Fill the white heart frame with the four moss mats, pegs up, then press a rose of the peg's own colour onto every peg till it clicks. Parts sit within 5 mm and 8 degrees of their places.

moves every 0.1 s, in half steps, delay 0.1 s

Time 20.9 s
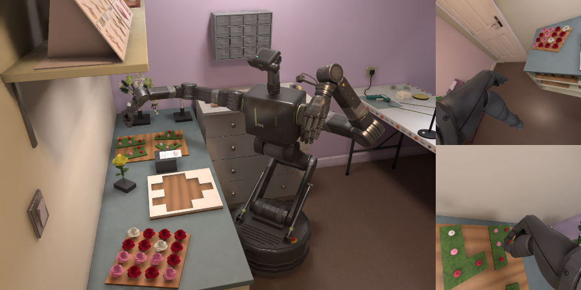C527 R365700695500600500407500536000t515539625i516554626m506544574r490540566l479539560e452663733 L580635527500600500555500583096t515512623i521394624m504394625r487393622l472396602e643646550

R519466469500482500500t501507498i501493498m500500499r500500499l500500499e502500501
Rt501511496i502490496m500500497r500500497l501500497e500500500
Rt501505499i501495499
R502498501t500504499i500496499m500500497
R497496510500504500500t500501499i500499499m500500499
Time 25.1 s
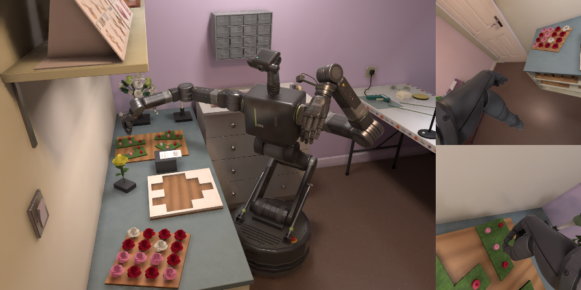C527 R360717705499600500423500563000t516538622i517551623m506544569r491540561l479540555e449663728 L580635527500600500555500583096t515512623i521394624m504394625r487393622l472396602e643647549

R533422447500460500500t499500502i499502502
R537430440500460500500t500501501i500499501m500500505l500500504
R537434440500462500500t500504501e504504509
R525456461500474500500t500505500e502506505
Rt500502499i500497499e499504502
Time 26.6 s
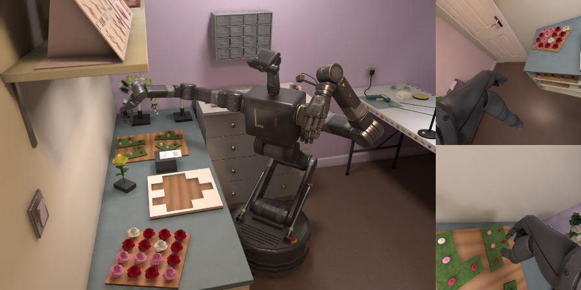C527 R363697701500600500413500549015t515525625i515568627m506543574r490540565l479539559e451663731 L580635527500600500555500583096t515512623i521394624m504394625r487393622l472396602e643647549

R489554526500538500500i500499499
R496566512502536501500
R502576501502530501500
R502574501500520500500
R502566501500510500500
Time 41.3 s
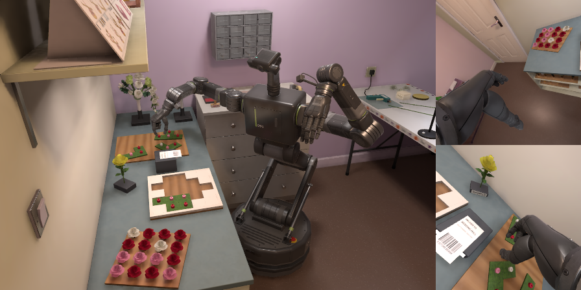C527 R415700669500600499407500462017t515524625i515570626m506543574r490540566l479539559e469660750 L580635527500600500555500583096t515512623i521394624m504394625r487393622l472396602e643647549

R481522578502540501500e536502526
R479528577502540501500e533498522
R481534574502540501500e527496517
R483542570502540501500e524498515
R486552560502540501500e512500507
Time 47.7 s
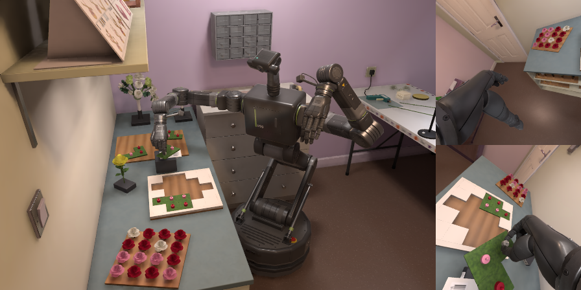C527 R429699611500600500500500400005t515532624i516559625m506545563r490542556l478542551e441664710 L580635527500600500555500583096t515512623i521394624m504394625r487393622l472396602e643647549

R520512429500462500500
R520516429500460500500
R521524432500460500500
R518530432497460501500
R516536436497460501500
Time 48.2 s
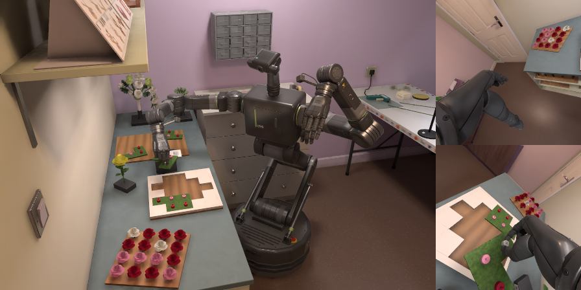C527 R433703593500600501534500406005t515532624i516559625m506545563r490542556l478542551e437666690 L580635527500600500555500583096t515512623i521394624m504394625r487393622l472396602e643647549

R516540440499462502500
R515550451500462500500t502512497r499501500
R512560465500460500500
R505564482500468500500
R504560493499482502500e509520471
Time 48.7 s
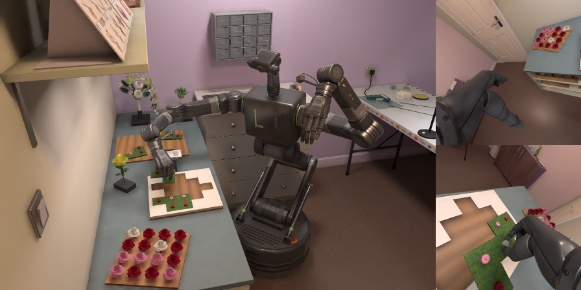C527 R437716579500600500564500423005t516532624i516559625m506545563r490543556l478542551e439672669 L580635527500600500555500583096t515512623i521394624m504394625r487393622l472396602e643647549

R500542500499494502500
R500520504
hold
hold
hold
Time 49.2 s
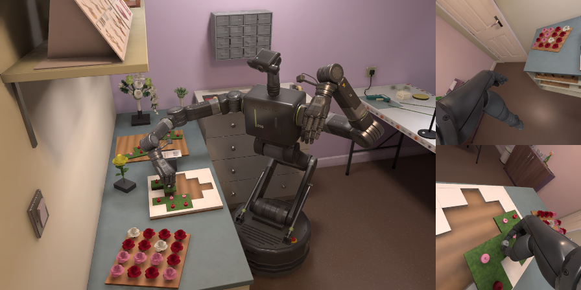C527 R437725578500600500570500429005t516532624i516559625m506545563r489543556l478542551e441675666 L580635527500600500555500583096t515512623i521394624m504394625r487393622l472396602e643647549

hold
hold
R501496503
hold
R501496503
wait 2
R502500501502498501500
R503504499504496502500
R503512499
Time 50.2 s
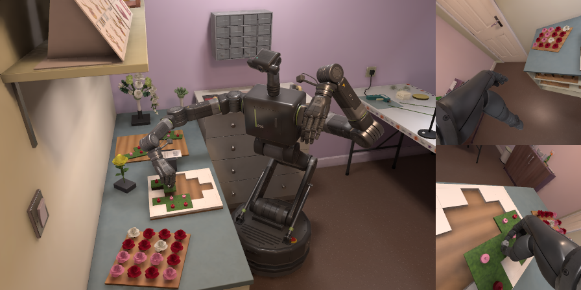C527 R437725578500600501571501429005t516532624i516559625m506545563r489543556l478542551e441675666 L580635527500600500555500583096t515512623i521394624m504394625r487393622l472396602e643647549

R503518499
R502518501
R501516503
R501516503
R501516503
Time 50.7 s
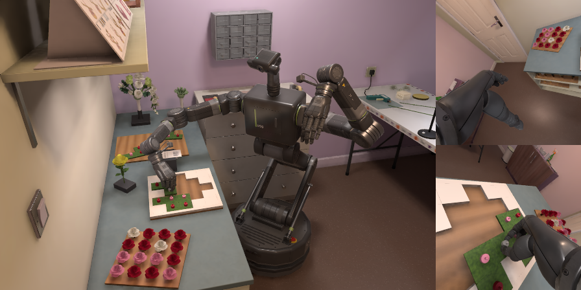C527 R437730578499600502571502430005t516532624i516559625m506545563r489543556l478542551e441677665 L580635527500600500555500583096t515512623i521394624m504394625r487393622l472396602e643647549

R502510501
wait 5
R501500503
hold
hold
Rt501506498i501495498
Rt500499500i500499500
Ri500501500
Rt500499500i500502500
Rt500498500
Rt500497500i499503500
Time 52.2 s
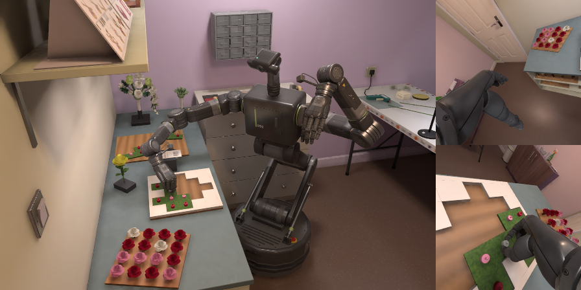C527 R437732578499600501571502430007t516530625i516560625m506545563r489543556l478542551e441678665 L580635527500600500555500583096t515512623i521394624m504394625r487393622l472396602e643647549

Rt500493500i499510500m500498503r500498503l500499503
Rt500495500i499512500m500499504r501497504
Ri499512500m500499507r500498506l501498506
R500498500i499508500l501499503
Rm500500506r500500502l500500503
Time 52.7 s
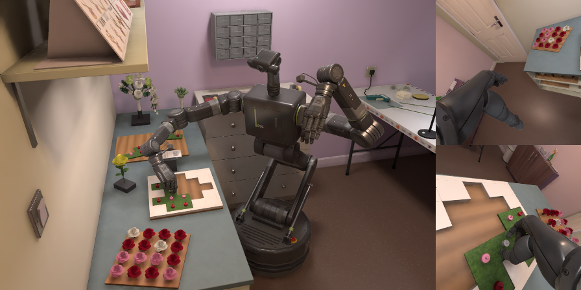C527 R437732578499600501571502430018t515524625i515571625m506544569r490540561l478540556e441678665 L580635527500600500555500583096t515512623i521394624m504394625r487393622l472396602e643647549

Rm500500504r500500502l500500502
R502486501i500501501r500500502
R501466503i500500501m500500502r500500502
R498436504500502500500t500501500i500497501r500500502l501500501
R497408505500508500500i500495500
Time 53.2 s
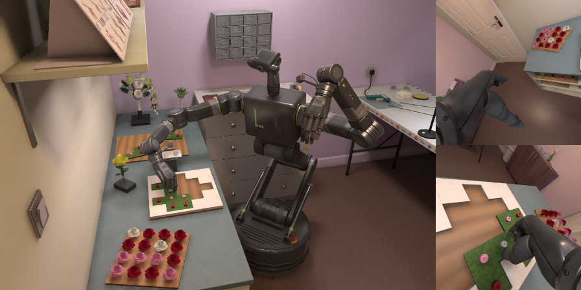C527 R437728578499600502571502430020t515524625i515574626m506543574r490540564l478540558e441677665 L580635527500600500555500583096t515512623i521394624m504394625r487393622l472396602e643647549

R486396522500516500500e487452529
R467406548498526499500l500499501
R447426574498532499500
R436442586500532500500
R431454590500532500500
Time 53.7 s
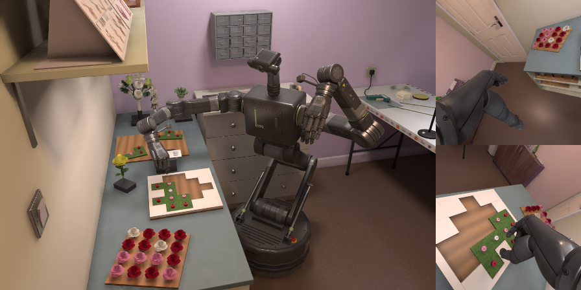C527 R430707588499600501557501418017t515524625i515570626m506543574r490540566l479539560e438668676 L580635527500600500555500583096t515512623i521394624m504394625r487393622l472396602e643647549

R429462594500532500500
R428472596500534500500e503484583
R428480596500532500500e508486579
R428486597500532500500e511490574
R429494598500532500500
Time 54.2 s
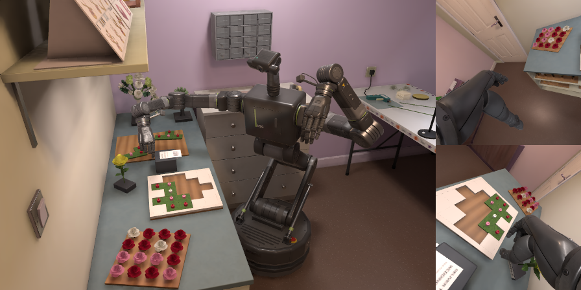C527 R413700610500600501534501406017t515524625i515570626m506543574r490540566l478539560e438664698 L580635527500600500555500583096t515512623i521394624m504394625r487393622l472396602e643647549

R428496597500534500500
R428498597500534500500
R428498597500532500500
R429500598499532502500
R430504597502532501500
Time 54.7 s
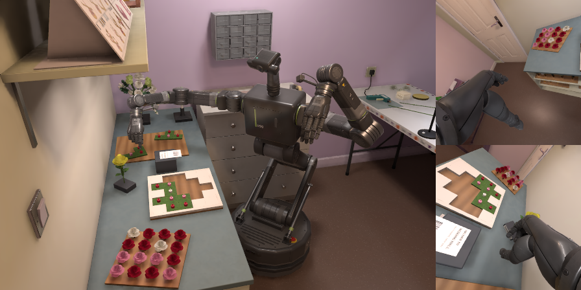C527 R393699636500600500503500400017t515524625i515570626m506543574r490540566l478539560e442664713 L580635527500600500555500583096t515512623i521394624m504394625r487393622l472396602e643647549

R430510597502534501500
R429522594500532500500
R433536591499532502500
R440552583499532502500
R448570572500532500500
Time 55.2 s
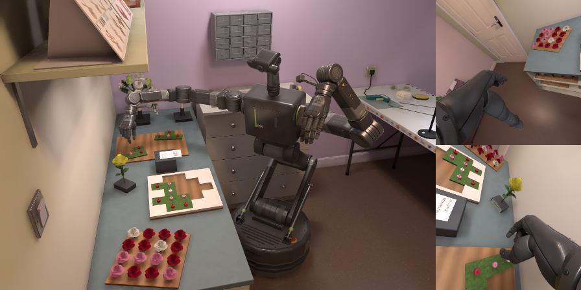C527 R377704658500600500478500403017t515524625i515570626m506543574r490540566l478539560e445663721 L580635527500600500555500583096t515512623i521394624m504394625r487393622l472396602e643647549

R463576553502528501500
R479570530502518501500
R494548511501510503500
R502522501
hold
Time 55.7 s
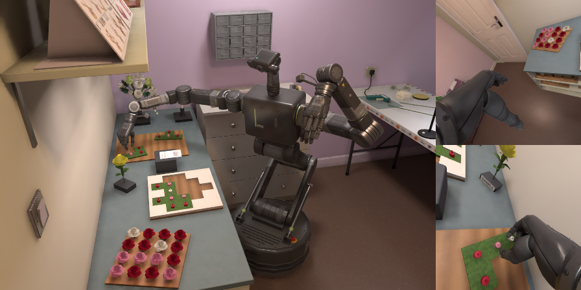C527 R369722669500600500458500409017t515524625i515570626m506543574r490540566l478539560e446665723 L580635527500600500555500583096t515512623i521394624m504394625r487393622l472396602e643647549

hold
hold
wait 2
R503494499
R504494497
hold
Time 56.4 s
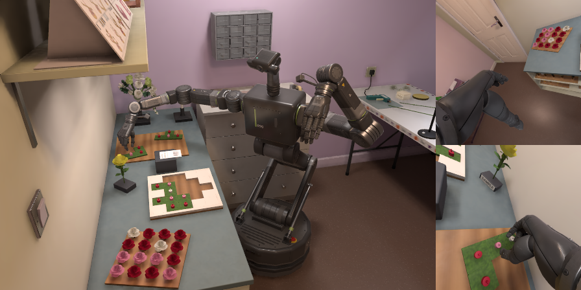C527 R369722669500600500458500409017t515524625i515570626m506543574r490540566l478539560e447665723 L580635527500600500555500583096t515512623i521394624m504394625r487393622l472396602e643647549

hold
hold
R504510502
R505526503498500499500
R505538503
R503538499t499503500i500496500
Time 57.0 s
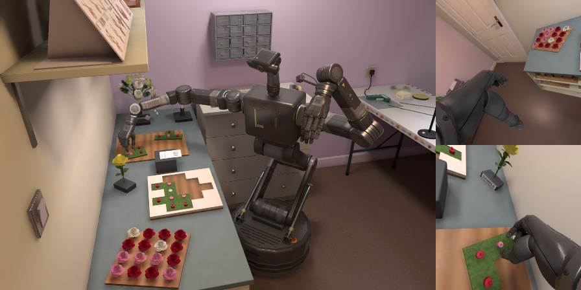C527 R369725669500600500458500409017t515524625i515570626m506543574r490540566l478539560e447665723 L580635527500600500555500583096t515512623i521394624m504394625r487393622l472396602e643647549

R503530499t499505500i500494500
R503520499t500505500i500494500
R502508501t500505500i500494500
Rt500505500i501494500
Rt500505500i501493500
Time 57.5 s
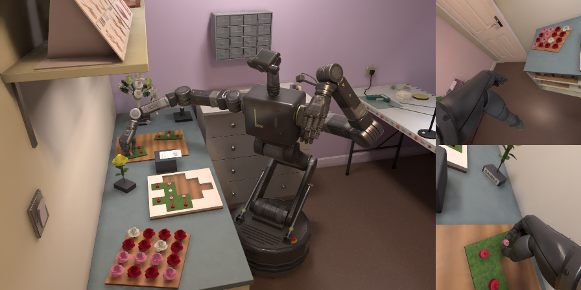C527 R369732669500600499458500409007t515531625i515563626m506543574r490540566l478539560e446667722 L580635527500600500555500583096t515512623i521394624m504394625r487393622l472396602e643647549

Rt500505500i500498500
Rt501503499i501495498
Rt501507498i502491497m500500498r500500499l500501498
Rt501511496i502486495m500500497r500500497l501500497
Rt501512496m500500497l501501497
R503494499t501512496m500500497r500500497l501501497
R503480499m500500497r500500497
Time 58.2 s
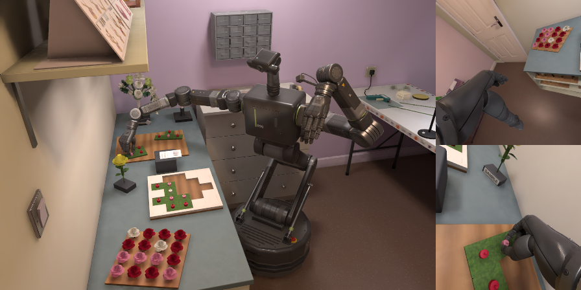C527 R369732669500600500458500409003t515533624i516560625m507544572r490540563l479539557e446667722 L580635527500600500555500583096t515512623i521394624m504394625r487393622l472396602e643647549

R503460499m500500497l500500498
R503430499500496500500m500500497r500500497l500500498
R504404497500492500500
R509386496500484500500m500500497r500501497l500501498
R515380490500478500500
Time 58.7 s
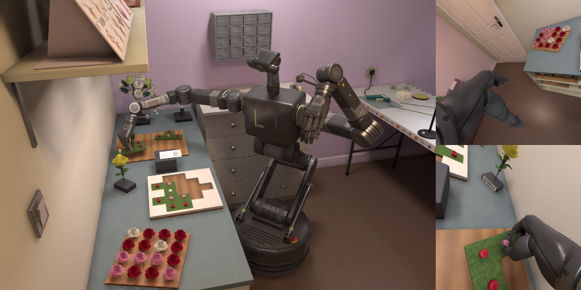C527 R370720669500600500461500408003t515533624i516559625m507544568r490540559l479540554e447665723 L580635527500600500555500583096t515512623i521394624m504394625r487393622l472396602e643647549

R521380482500474500500m500500497l500501498
R527384476500472500500e486484475
R534384471500472500500m500501498r500501499l500501499e487478470
R542388464500474500500
R556402451500474500500
